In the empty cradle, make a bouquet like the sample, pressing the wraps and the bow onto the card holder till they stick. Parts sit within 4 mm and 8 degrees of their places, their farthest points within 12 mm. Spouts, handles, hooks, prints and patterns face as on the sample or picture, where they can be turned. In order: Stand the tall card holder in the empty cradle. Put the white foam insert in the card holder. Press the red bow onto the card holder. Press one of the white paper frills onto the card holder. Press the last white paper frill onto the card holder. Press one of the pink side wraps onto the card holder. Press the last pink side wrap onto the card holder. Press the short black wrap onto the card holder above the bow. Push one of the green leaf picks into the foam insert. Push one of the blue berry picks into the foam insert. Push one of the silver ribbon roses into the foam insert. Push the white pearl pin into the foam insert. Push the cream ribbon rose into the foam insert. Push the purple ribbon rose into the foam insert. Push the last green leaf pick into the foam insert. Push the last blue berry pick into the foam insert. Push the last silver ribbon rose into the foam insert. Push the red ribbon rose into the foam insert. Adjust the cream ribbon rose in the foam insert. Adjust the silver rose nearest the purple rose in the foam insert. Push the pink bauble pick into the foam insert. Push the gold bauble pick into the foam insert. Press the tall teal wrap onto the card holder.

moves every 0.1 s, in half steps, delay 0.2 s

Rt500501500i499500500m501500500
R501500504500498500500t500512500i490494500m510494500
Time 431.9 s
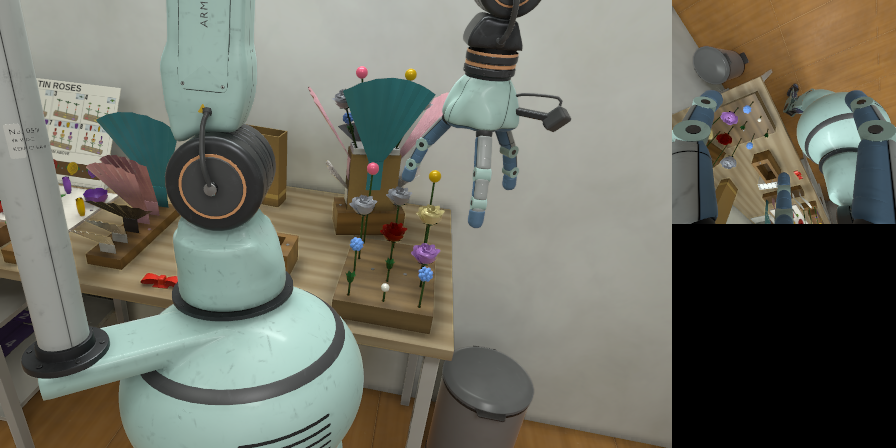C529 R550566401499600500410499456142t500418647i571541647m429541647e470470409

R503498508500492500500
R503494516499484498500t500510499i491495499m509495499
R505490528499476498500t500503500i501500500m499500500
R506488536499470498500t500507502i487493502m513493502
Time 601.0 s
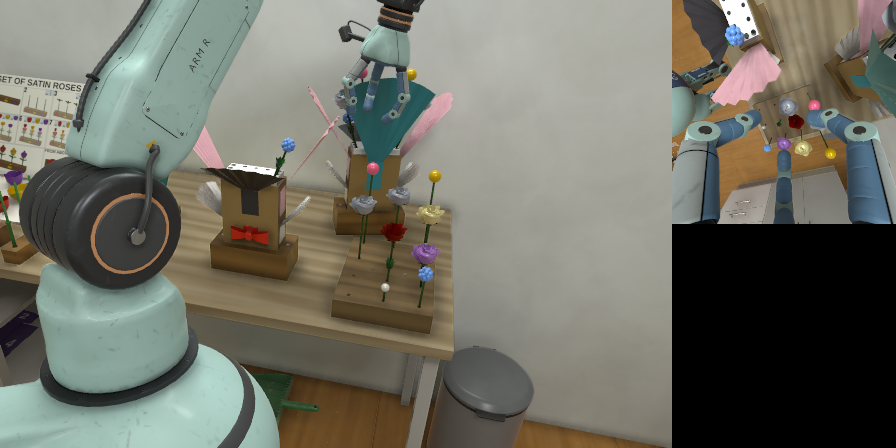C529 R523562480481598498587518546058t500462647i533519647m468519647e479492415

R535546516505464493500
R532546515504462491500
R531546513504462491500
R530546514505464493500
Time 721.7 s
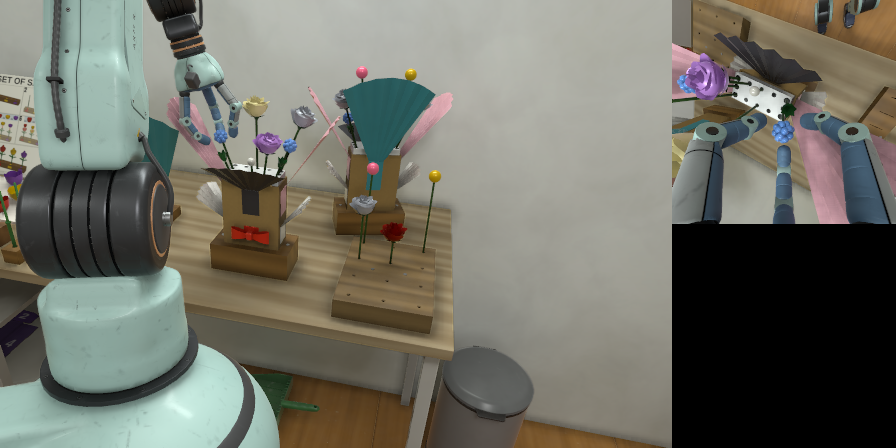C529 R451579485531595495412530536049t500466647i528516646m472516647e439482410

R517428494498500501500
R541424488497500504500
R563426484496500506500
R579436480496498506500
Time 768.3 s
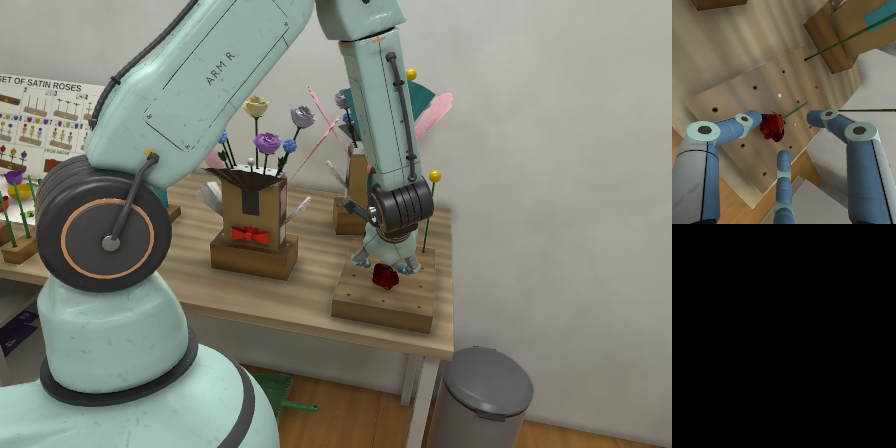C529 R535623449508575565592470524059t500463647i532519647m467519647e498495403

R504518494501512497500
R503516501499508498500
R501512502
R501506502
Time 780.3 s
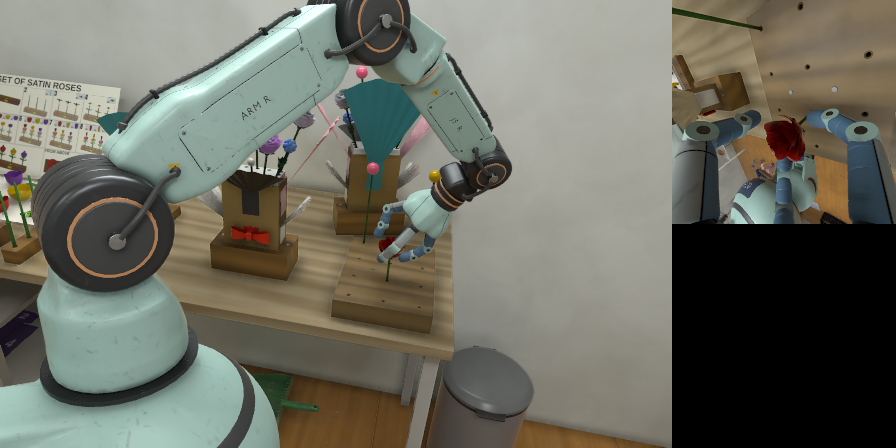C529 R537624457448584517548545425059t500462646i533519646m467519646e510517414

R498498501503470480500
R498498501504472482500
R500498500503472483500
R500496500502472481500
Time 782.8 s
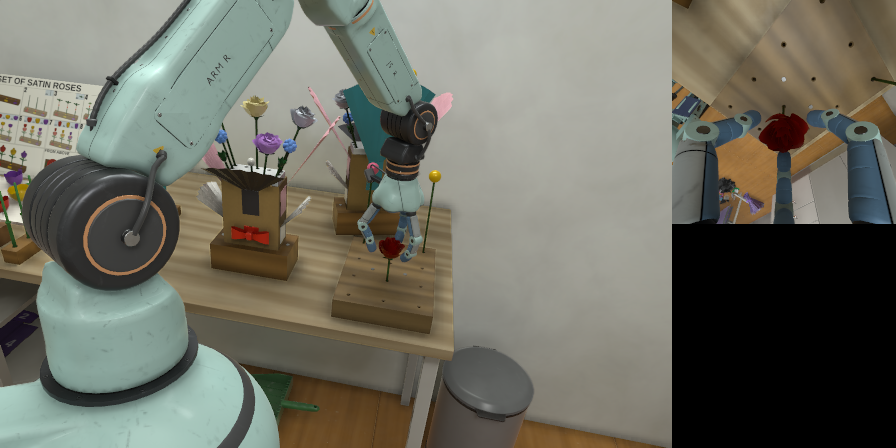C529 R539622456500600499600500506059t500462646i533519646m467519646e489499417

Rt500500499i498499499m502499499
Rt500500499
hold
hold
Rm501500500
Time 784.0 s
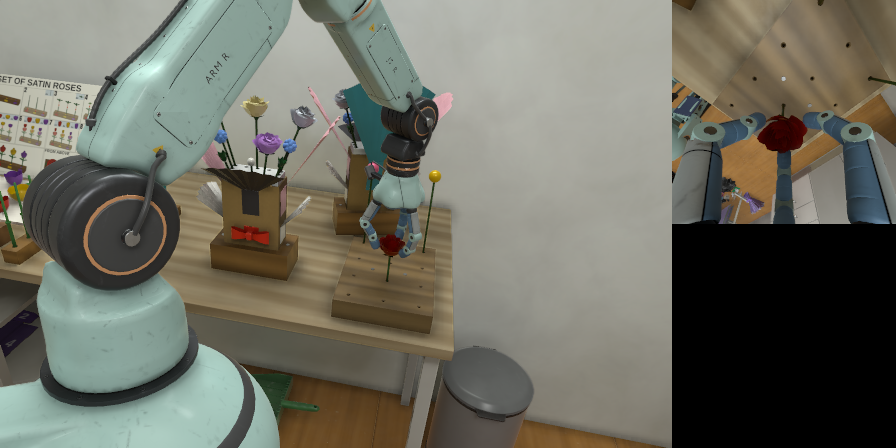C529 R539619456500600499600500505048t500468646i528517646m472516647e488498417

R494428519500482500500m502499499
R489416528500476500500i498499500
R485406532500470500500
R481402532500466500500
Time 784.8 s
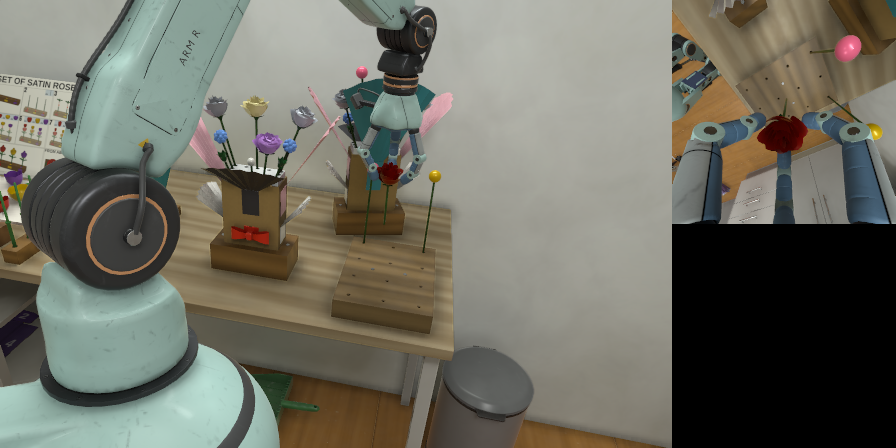C529 R534584465501600499593499537047t500468646i527516647m473516646e476487409

R459404516496464497500
R457406513496464497500
R454408507496464497500
R451412505496464497500
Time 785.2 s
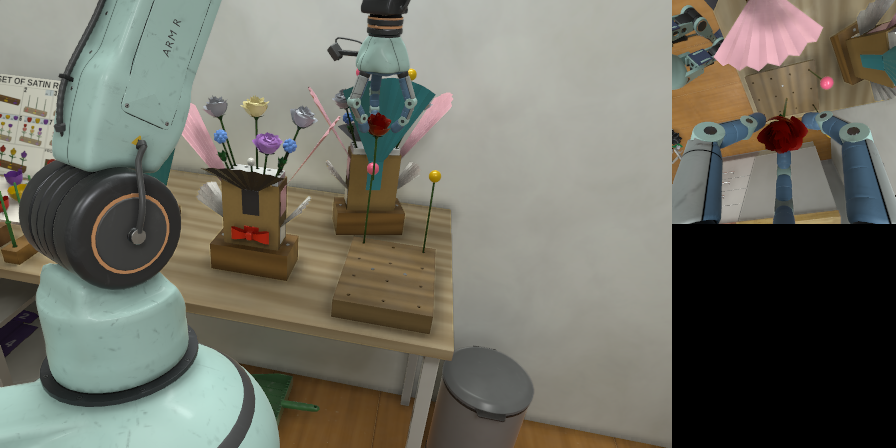C529 R526562470504600499579498561047t500468646i527516647m472516647e468482405

R447416502496464497500
R444420499496464497500
R443424498496462497500
R442434496496464497500
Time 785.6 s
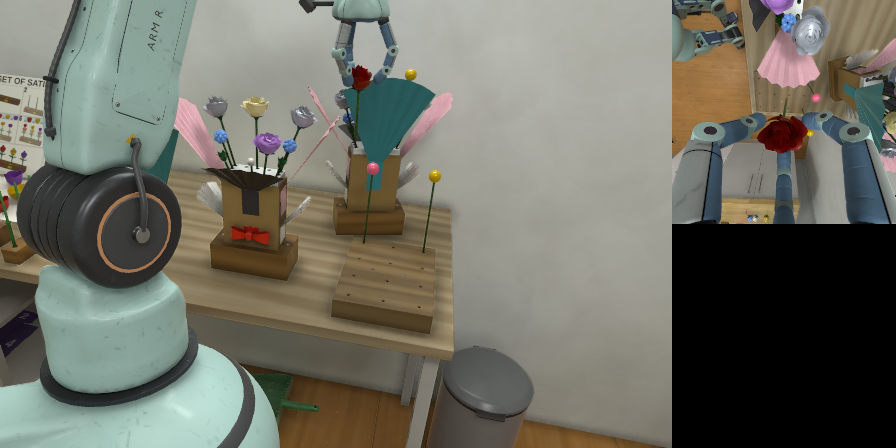C529 R515543471507600498560498580047t500468646i527516647m472516647e461478401

R439438495496464496500
R437450496496464496500
R438462498494464496500
R438478502494464496500
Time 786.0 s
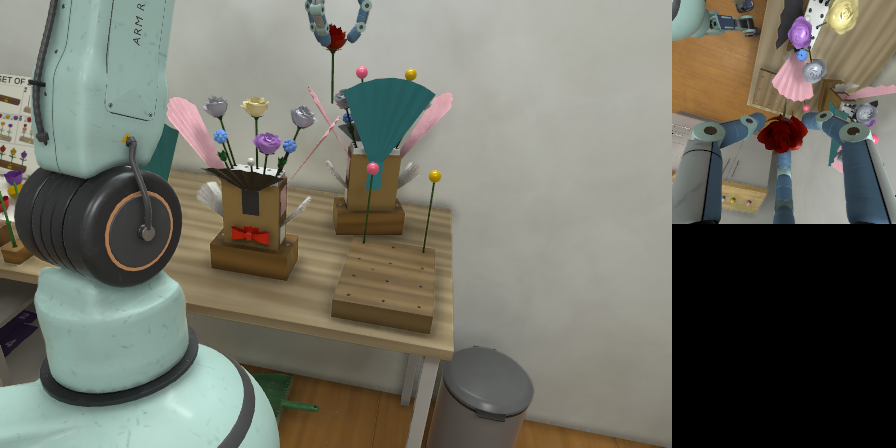C529 R504529470510599498538498592047t500468646i527516647m472516647e454475395

R437492508496464497500
R434508511496464497500
R433524514496464497500
R431544519496464497500
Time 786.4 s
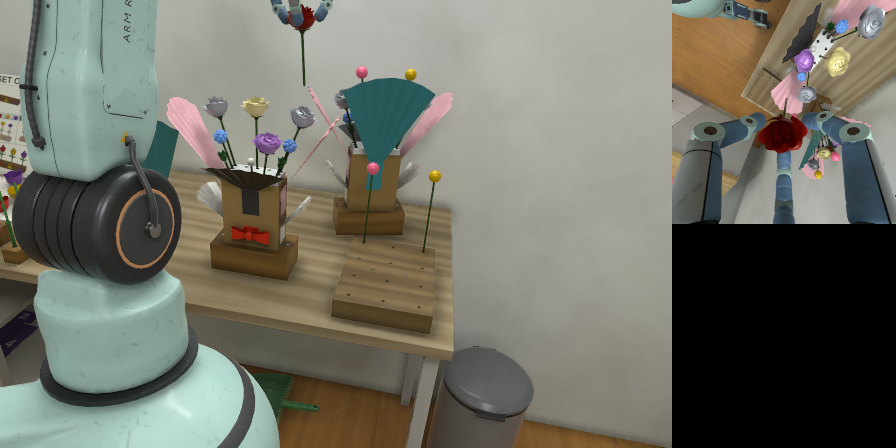C529 R489522470515599497508501600047t500468646i527516647m472516647e449474392

R432556521496464497500
R431570519496464497500
R433578518497464499500
R439580513498464501500
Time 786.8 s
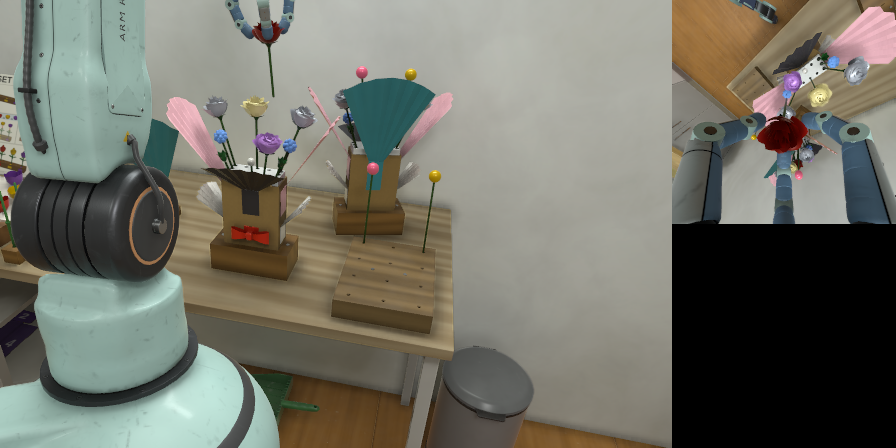C529 R474530474518598499481505598047t500468646i527516647m473516647e446473390

R444582508500464500500
R454576503499464498500
R469562500497464499500
R484552499497466499500
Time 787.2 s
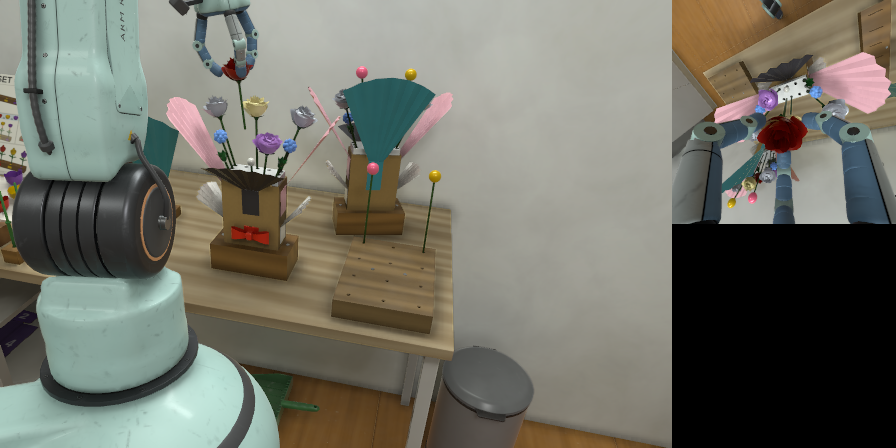C529 R460548477519598502455507589047t500468646i527516647m473516647e444473390

R497542499498468501500
R506534499500474500500
R511528499499482498500
R511524499499490498500
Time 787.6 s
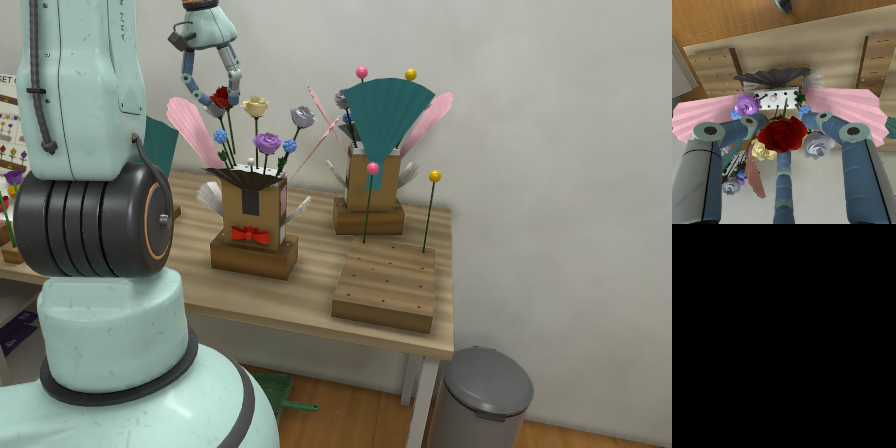C529 R456559477520598505436509576047t500468646i527516647m473516647e443474391

R510520502500494500500
R505512502
R502506499
hold
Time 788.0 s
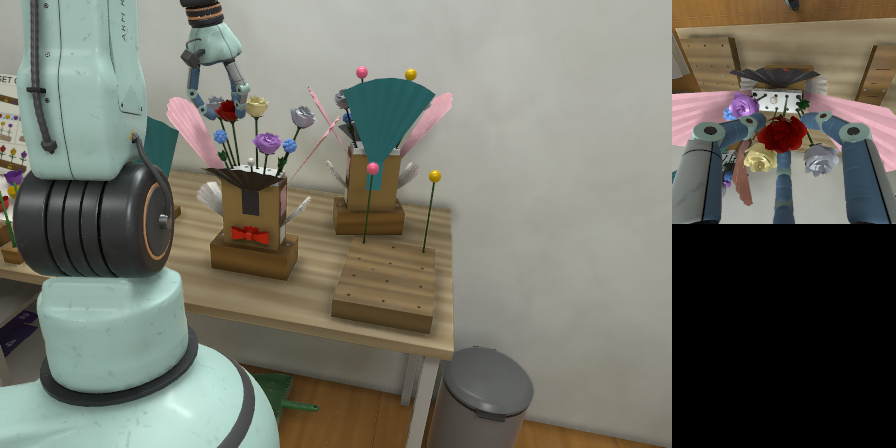C529 R458565477519598507427510567047t500468646i527516647m473516647e443474392

hold
R501500502
hold
hold
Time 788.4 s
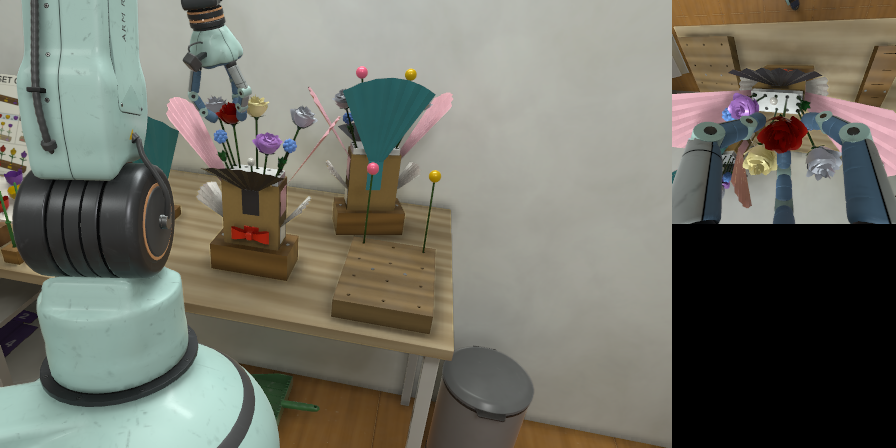C529 R459566477519598507426510567047t500468646i527516647m473516647e443474392

hold
R491502496503500492500
R485504492505500488500
R487506493504500491500i500499500
R496508497
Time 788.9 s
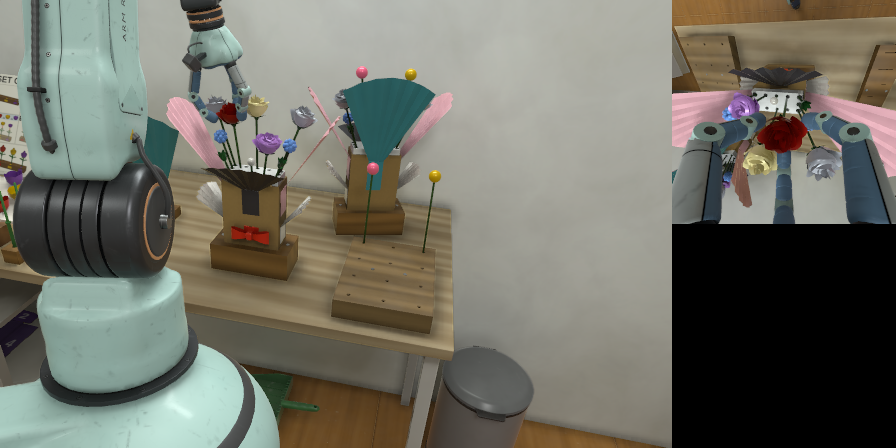C529 R458566477521597507427511567047t500468646i527516647m473516647e443474391

R501508502i500499499
R504510503i499499499
R503512501
R502512499t500502500
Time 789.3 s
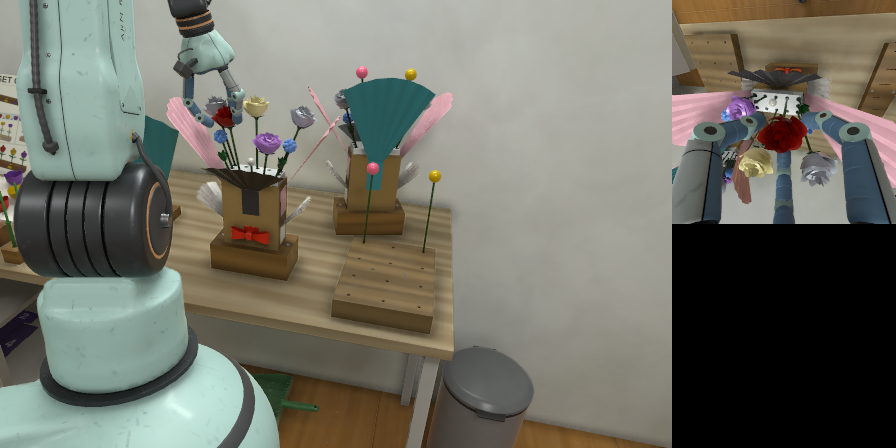C529 R457568476525596509427513567047t500468646i528515647m473516647e442474391

R502508499
hold
Ri499500500m502499500
hold
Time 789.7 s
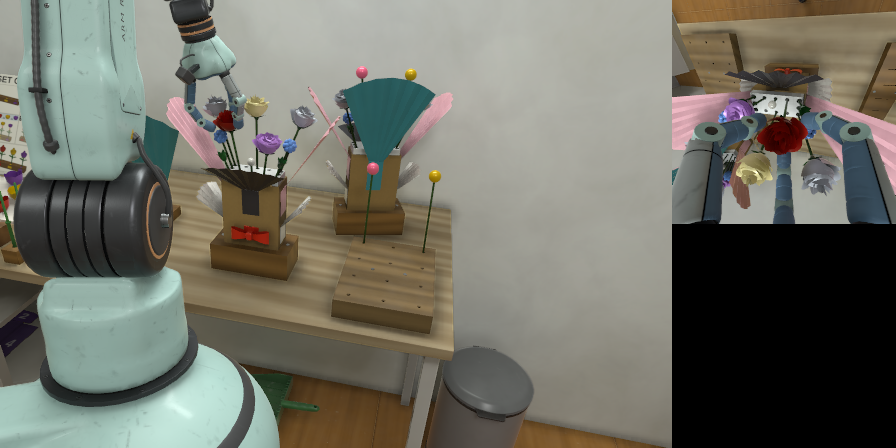C529 R457570477525596509427513567046t500469646i527515646m473516647e442474391

hold
Rm500500499
Rt500499500i501500500m498501500
Rt500496500i503502500m496502500
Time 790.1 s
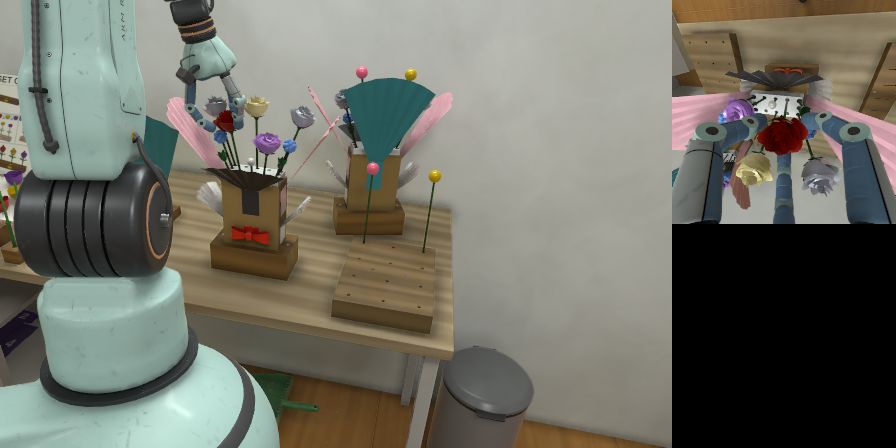C529 R457570477525596509427513567045t500470647i527515646m474515647e442474392

Rt500494500i505503500m495503500
Rt500494500
hold
hold
hold
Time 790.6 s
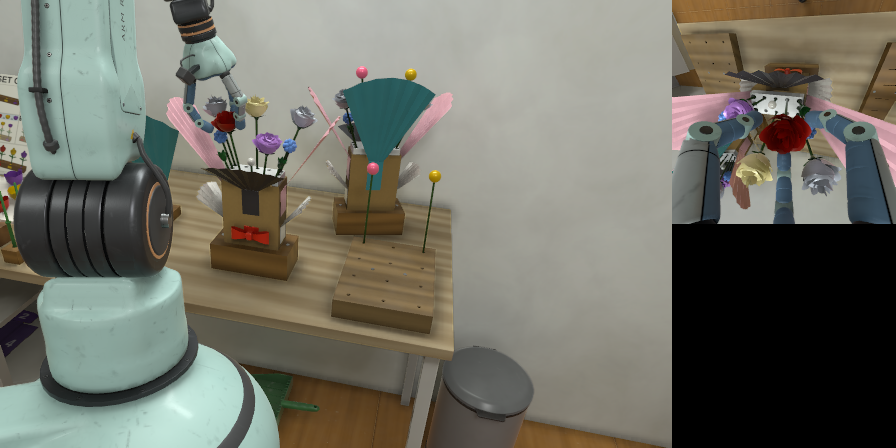C529 R457570477525596509427512567056t500463647i531518646m469518646e442474392

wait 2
R498494501499500503500
R498488501
R497482499498500505500
R496478497497500508500
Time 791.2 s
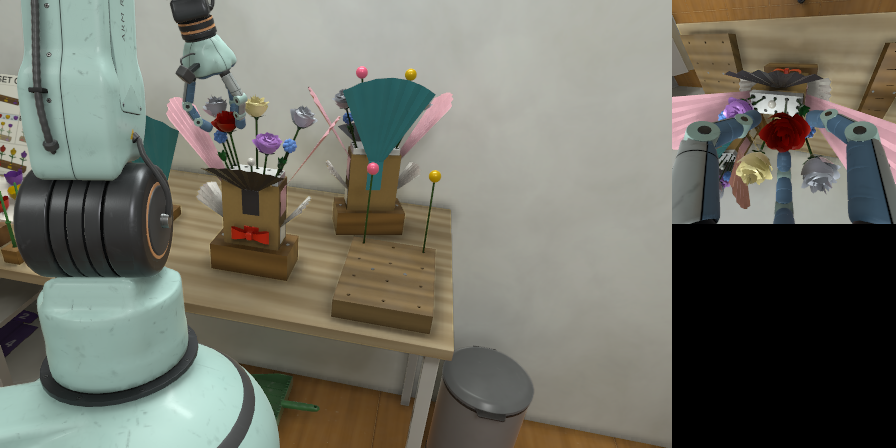C529 R457569477524597509427512567058t500462647i532518646m468519646e442474391

R497480499496500506500
R499486498497500504500
hold
R500498500
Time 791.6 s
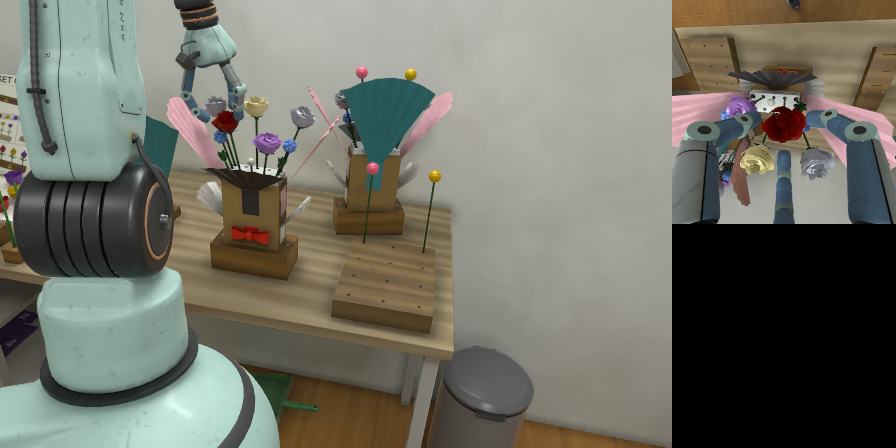C529 R456565476520598507427510567058t500462647i532518646m468519646e443474390

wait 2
Rt500512500i490495500m510494500
hold
Rt500512500i490495500m510494500
Rt500503499i497498499m504498499
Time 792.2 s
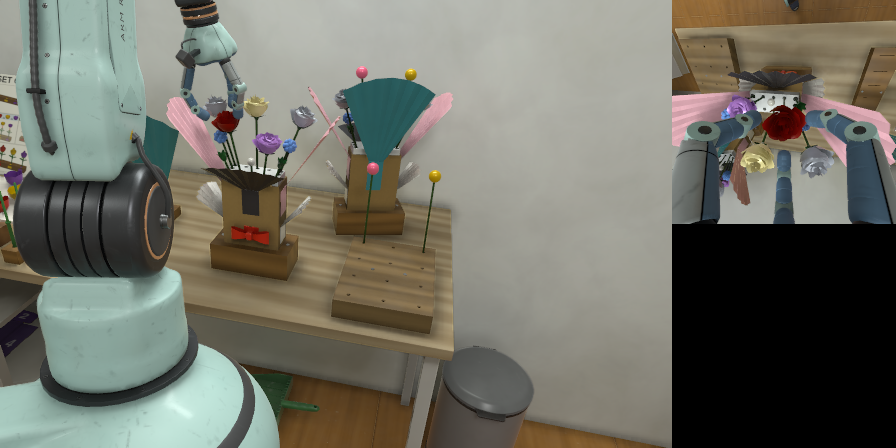C529 R456565476519598507426510567054t500465647i530517646m470518647e443473390

Rt500506498i493495497m508496497
Rt500501500i499499500m501499500
Rt500504499i496498499m504497499
Rt500506498i494497498m506496498
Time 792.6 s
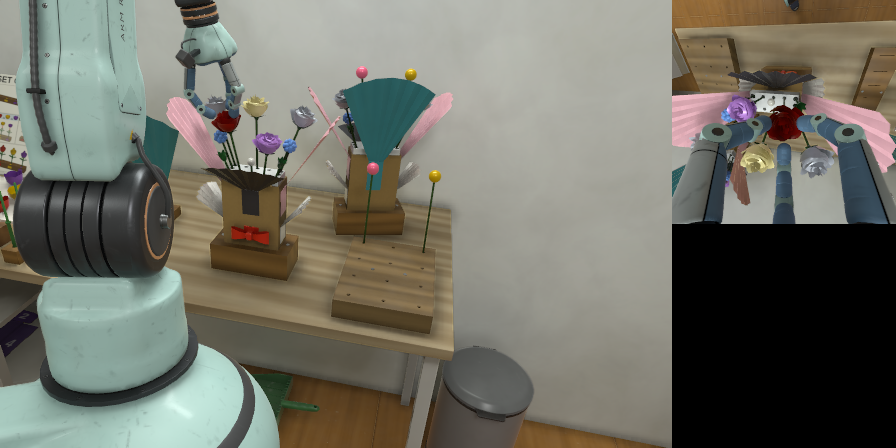C529 R456565476519598507426510567033t500475646i522513646m479513646e443473390

Rt500500501i501500500m500500501
Rt500502500i498499500m503499500
Ri498499500m503499499
Rt500504499i496498499m504498498
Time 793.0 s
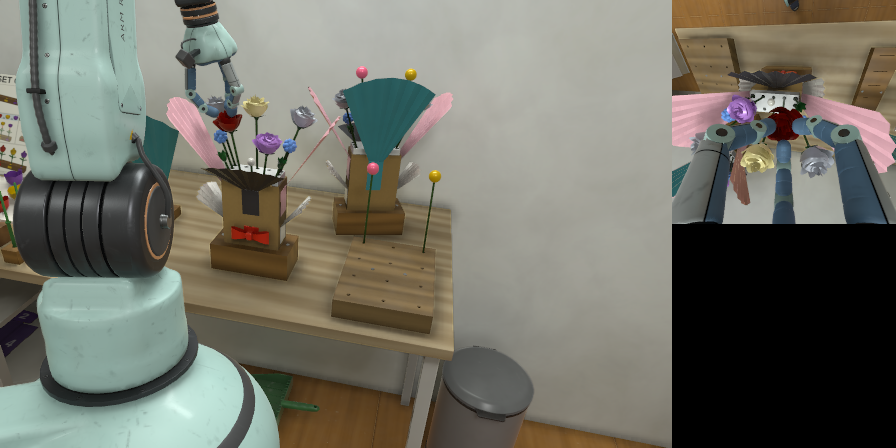C529 R456565476519598507426510567022t500481645i517510644m484509645e443473390

Rt500502500i498499500m502499499
Rt500501500i499500500m501499500
Rt500499500
Ri501501501m499500501
R500504500t500499500i502501501m499501501
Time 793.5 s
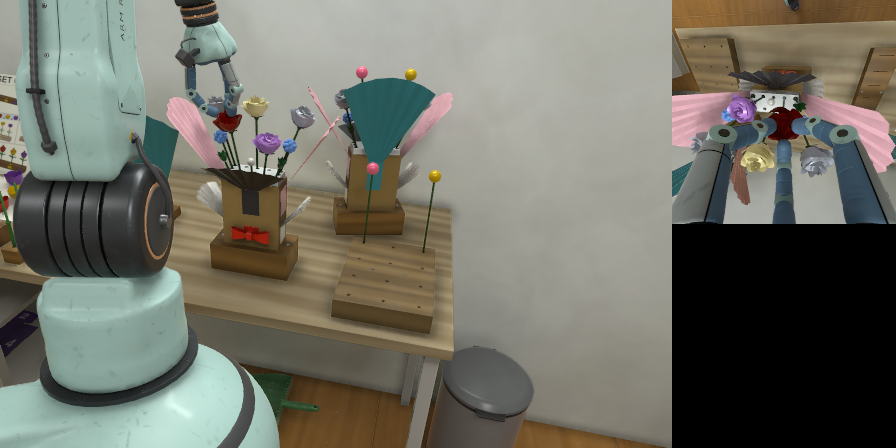C529 R456565476519598507426510567021t500481646i516509645m484509645e443473390

R501508502t500499501m498501501
R503514501
R505522502
R505528502t500499500i501500500
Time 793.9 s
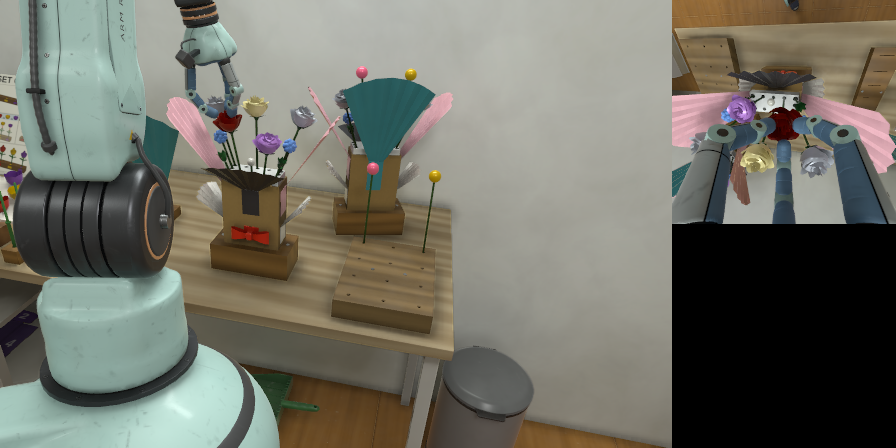C529 R456565476520598507426510567024t500480646i518510646m483510646e443474390

R506532504
R505532502
R505530502
R505524502498498501500
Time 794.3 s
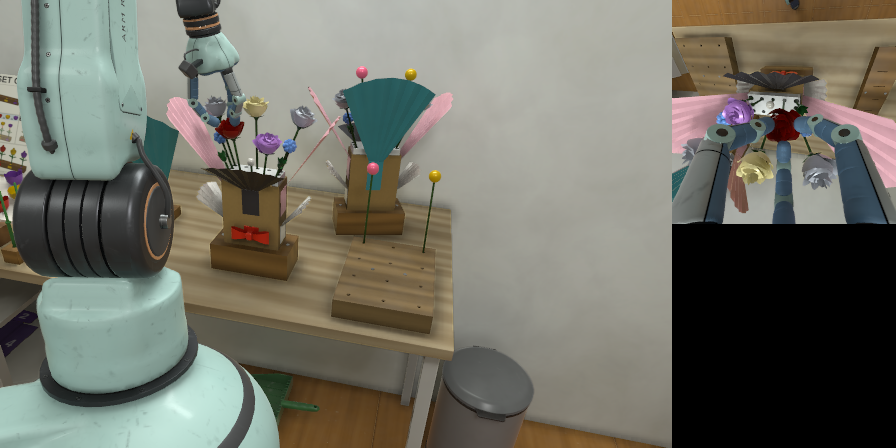C529 R457570477520598507426510567027t500478646i519511646m482510646e443474392

R505520502i499500500m501500500
R503516501500496500500t500502500i498499500m502499499
R503514501500496500500m503498499
R503512501498496501500
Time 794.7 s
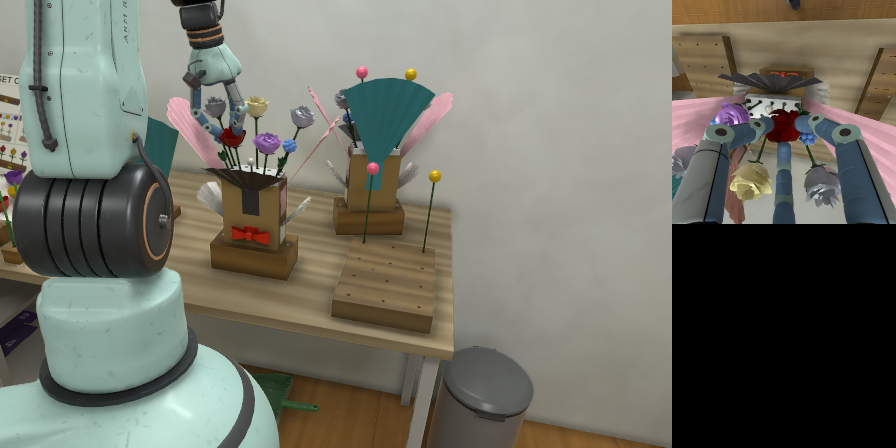C529 R458573477519598507426510566029t500478646i520511646m480511647e443475395

R503510501
Rt500501500
R502510499500498500500m502499500
Ri499500500m501499500
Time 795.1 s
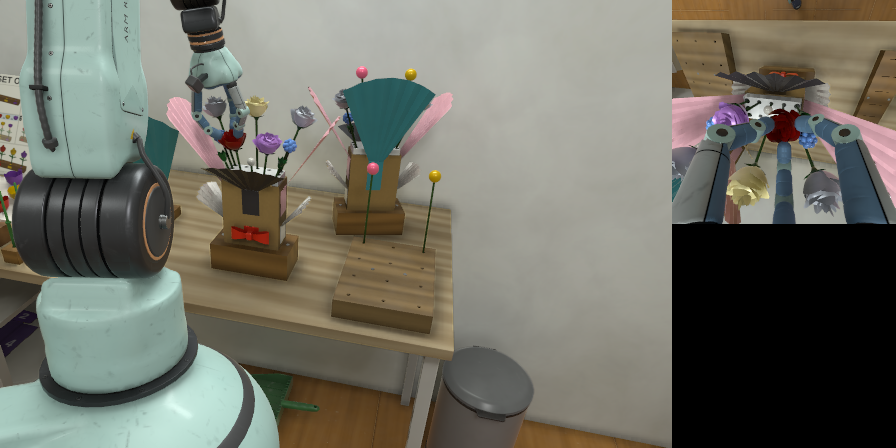C529 R458575477519598507424510564028t500479646i520511646m481511646e443475395

hold
hold
hold
R503508501t500499500
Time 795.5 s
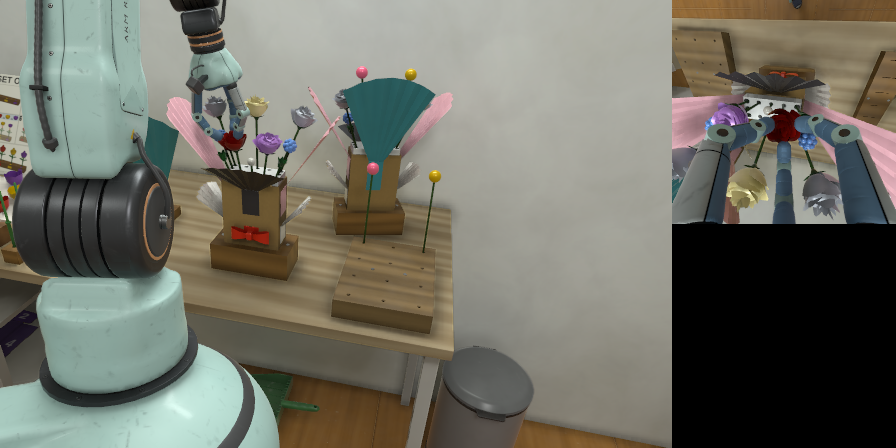C529 R458575477519598507423510564028t500479646i520511646m481511647e443475395

hold
R503508501
hold
hold
R500496500
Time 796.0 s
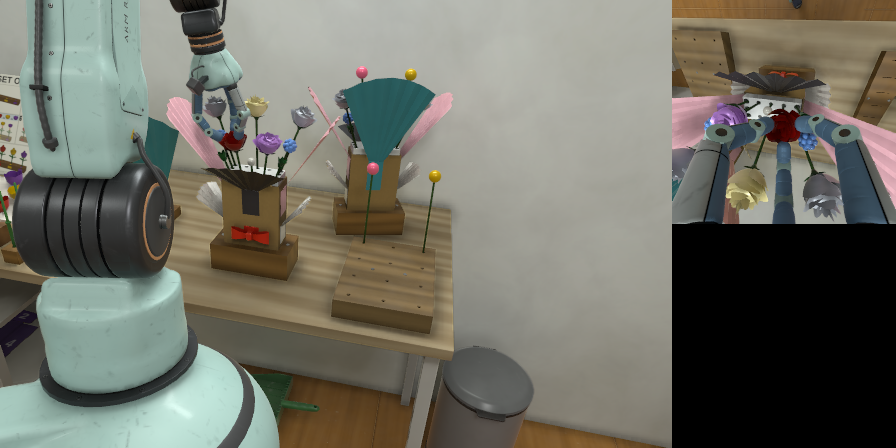C529 R458576477519598507423510564029t500478646i520512646m480511647e443475395

R497480499
R496454500498502501500
R496434500496506502500t500499500i501500500m499501500
R511422512493514508500
R528420524488522513500
